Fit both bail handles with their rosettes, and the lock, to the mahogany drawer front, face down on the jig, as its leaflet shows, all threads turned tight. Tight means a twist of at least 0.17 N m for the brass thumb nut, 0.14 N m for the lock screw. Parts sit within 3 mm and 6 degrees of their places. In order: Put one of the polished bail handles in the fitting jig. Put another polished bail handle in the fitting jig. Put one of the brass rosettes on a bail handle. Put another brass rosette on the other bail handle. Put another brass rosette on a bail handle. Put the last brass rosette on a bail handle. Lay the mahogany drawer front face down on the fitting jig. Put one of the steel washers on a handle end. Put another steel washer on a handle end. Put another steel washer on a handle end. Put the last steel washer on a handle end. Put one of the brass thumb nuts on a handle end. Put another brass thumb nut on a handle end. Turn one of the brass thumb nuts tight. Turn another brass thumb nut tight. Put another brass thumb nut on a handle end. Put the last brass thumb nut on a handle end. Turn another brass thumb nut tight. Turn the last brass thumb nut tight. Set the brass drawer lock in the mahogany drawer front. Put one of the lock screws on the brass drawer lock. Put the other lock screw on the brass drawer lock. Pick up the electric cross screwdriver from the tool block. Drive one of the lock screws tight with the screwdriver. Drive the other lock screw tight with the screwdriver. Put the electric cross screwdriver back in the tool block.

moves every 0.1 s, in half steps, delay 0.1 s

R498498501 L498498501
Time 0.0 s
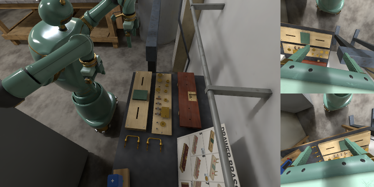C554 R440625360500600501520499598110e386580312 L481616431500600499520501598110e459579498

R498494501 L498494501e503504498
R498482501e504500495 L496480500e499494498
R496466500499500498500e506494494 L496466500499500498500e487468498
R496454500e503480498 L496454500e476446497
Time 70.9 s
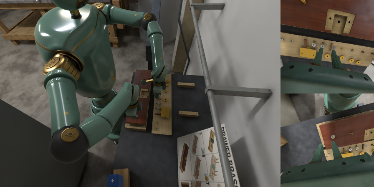C554 R483666331501600500514500599028e448584273 L518679370499600501518499598028e507591435

L508518480
L503506492499498498500
hold
L500500500499500498500
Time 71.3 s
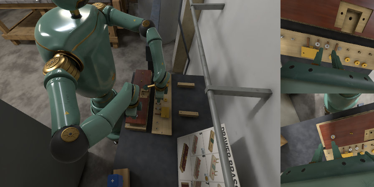C554 R483666331501600500514500599028e448584273 L520683366499600500515500599028e504597429

hold
hold
L498498501
hold
L500504500
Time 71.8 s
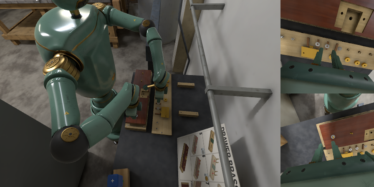C554 R483666331501600500514500599028e448584273 L520683366500600500515500599028e504597430

L500528500
L498554501e490554498
L498556501e490556498
L500542500
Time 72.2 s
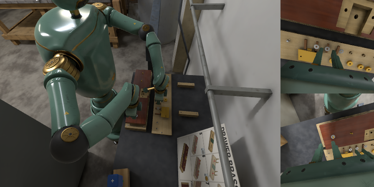C554 R483666331501600500514500599028e448584273 L520691366499600500515500599028e503603429

R498498501 L500522500
hold
hold
hold
hold
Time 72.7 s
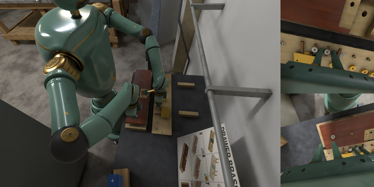C554 R482666331501600500514500599028e448584273 L520695366500600500515500599028e501608428

L500498500500500500485
hold
hold
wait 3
L498470501
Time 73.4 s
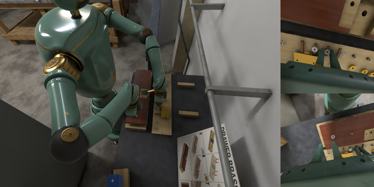C554 R482666331501600500514500599028e448584273 L520695366500600500515500599017e501608428

L495440504500500500490
L487424520
R504500503e505494502 L475422539
R524508517e536494520 L459438562
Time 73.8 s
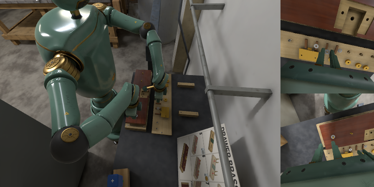C554 R482666331501600500514500599028e448584273 L519685368500600499515500599017e505600433

R549516536 L447462579
R568524549 L443478588
R577528554 L442484591
R578532555 L439490590
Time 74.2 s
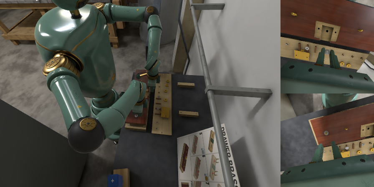C554 R490669336501600500514500599028e461584280 L510675381501600499515501599017e510587448

R576534556 L441498584
R575538554 L451502568
R572540552502500499500 L465504552
R559534543 L481504529
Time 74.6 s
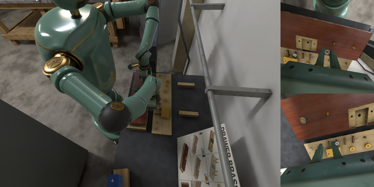C554 R509677349500600500514500599028e476590294 L497674401501600499515501599017e511581461

R542524531
R523512515
hold
hold
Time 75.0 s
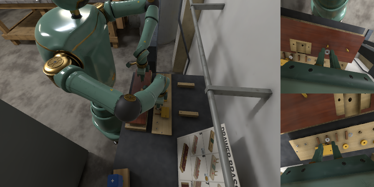C554 R519683356500600500514500599028e483595303 L495674404500600500515500599017e511581463

hold
hold
hold
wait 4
R500528500 L489508501
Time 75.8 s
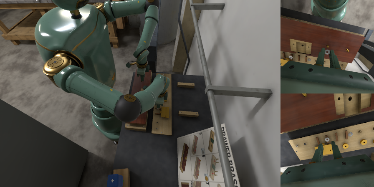C554 R519683356501600500514499599028e482595303 L495674404500600500515500599017e511581463

R498556501 L482518500
R498558501 L487516500
R498542501 L496510502
R498522501 L499508503
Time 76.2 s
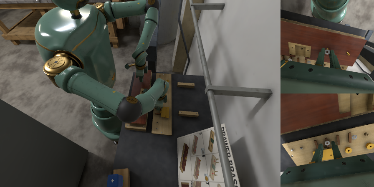C554 R519692356500600500514500599028e483601305 L492677404500600500515500599017e512583462

L498508501
hold
hold
hold
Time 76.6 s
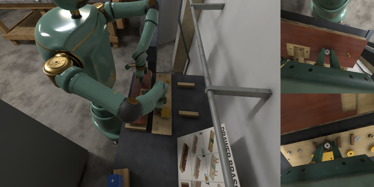C554 R519695356501600500514500599028e483603306 L492679404500600500515500599017e512584461

R500498500500500500485
L500500500
hold
hold
hold
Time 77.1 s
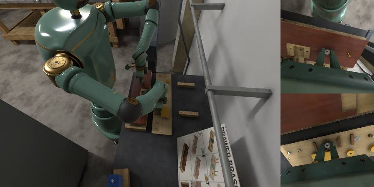C554 R519695356501600500514499599017e483603305 L492679404500600500515500599017e512585461

hold
R498474501500500500490 L498508501
R496444500 L498514501
R482424500 L498510501
R464420500e490438476 L498504501500500500511
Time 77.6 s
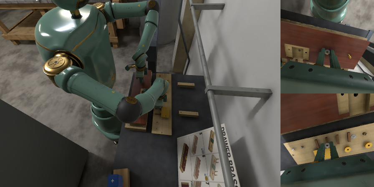C554 R518687356501600501514499599017e482599304 L492681404500600500515500599017e512586461

R439434498
R417454498 L500496500
R406476499 L499476498
R406490499 L499454498
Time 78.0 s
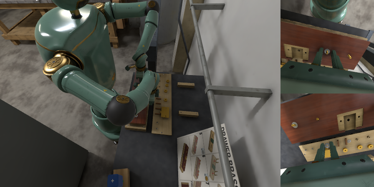C554 R504674356502600501514499599017e479588297 L492681405500600500515500599028e512586461

R421498498 L500446500
R442504499 L499452503
R467504501 L498472501
hold
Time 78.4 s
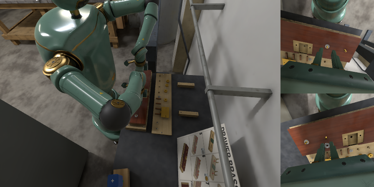C554 R489675356501600500514500599017e475587293 L492670404500600500515500599028e511578463

L500498500
hold
hold
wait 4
R489508501
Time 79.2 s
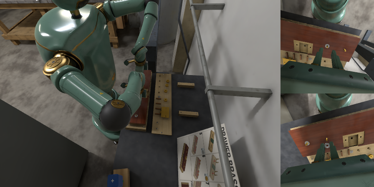C554 R489675356501600500514500599017e475587293 L492670404500600500515500599028e511577463

R481518502
R484516503
R494510501
R500508500
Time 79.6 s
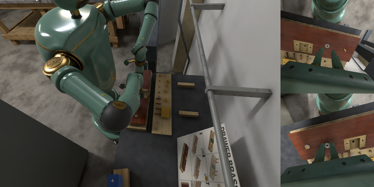C554 R486677356500600500514500599017e476589293 L492670404500600500515500599028e511577463

R500508500
hold
R498502501
hold
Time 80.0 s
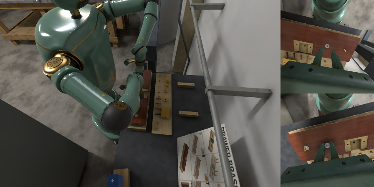C554 R486679356500600500514500599017e476590293 L492670404500600500515500599028e511577463

hold
R500508500
R500514500 L503500496500506500500
R498510501 L523504482500532500500
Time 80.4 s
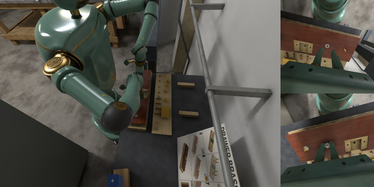C554 R486680356500600500514500599017e476591293 L492670404500600500515500599028e511577463

R498504501500500500511 L545508465500560500500
L559514451500580500500
R499496498 L564518449500590500500
R497476490 L564524449497594499500
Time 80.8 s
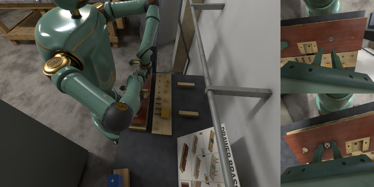C554 R486682356500600500514500599028e476592294 L499671399500600500545500589028e512583460

R496456478 L564532449497596499500
R494452456 L560540451499594498500
R493458435 L556544455499590498500
R489464423 L546538462499578498500
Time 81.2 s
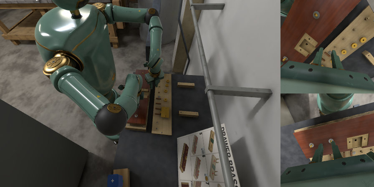C554 R485674351501600500514500599028e471586288 L515679387499600500595501530028e511596453

R489470423500500500500e414492437 L535530472498560496500
R489476432e420506450 L520516486498532496500
R492480446e432510462
R497488470e464504482
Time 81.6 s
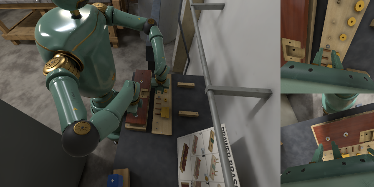C554 R483667335501600501514499599028e453584275 L522685381499600500599501486028e509605447

R499498489
hold
hold
R498498501
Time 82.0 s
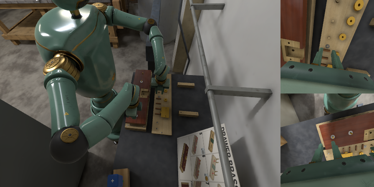C554 R483666331501600501514499599028e448585272 L522685381500600500599500485028e509605447

hold
L500504500
L500528500
L499552498
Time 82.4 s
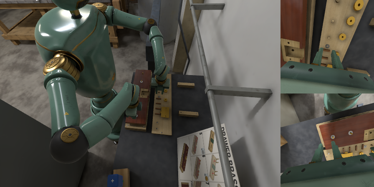C554 R483666331501600501514499599028e448585273 L523685381500600500599500486028e509605447

L499554498
L500540500
L500520500
hold
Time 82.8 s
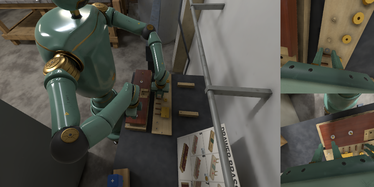C554 R483666331501600501514499599028e448585273 L523696380500600500599500486028e506612444

hold
L498500501500500500485
hold
L500502500
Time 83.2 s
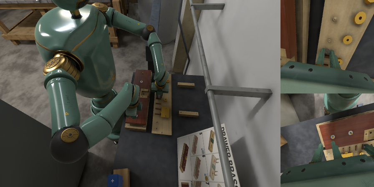C554 R483666331501600501514499599028e448585273 L523696380500600500599500486013e506613444

hold
hold
hold
L500478500
L500452500498500501515
